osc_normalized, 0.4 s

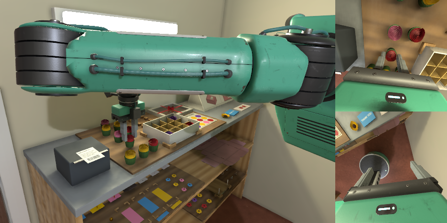R 412 -405 1074, 0 0 -100, 0 -100 0, 110. L 525 366 854, -1 -1 -100, 23 -97 0, 33. Base. Camera -106 654 1195, 77 -55 -33, -57 -82 4

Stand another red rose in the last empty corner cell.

[-0.001, 0.002, 0.001, 0.000, 0.000, 0.000, -1.00, 0.053, -0.142, 0.302, 0.043, 0.012, 0.000, 0.40, 0.000, 0.000, 0.000]
